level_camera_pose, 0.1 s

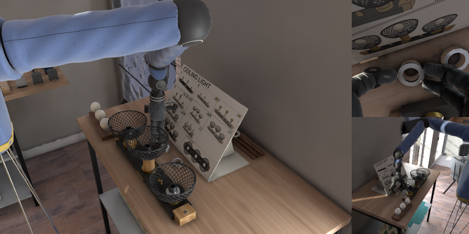R -99 861 1149, -8 100 0, 13 1 -99, 41, tips 0 -33 159, 15 30 159, -15 31 161. Base. Camera 877, -1 55 83, 100 2 0
R475715537492600500513501401041t500500500i500500500m500500500 B500500500

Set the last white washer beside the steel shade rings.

Rt500499500i500501500
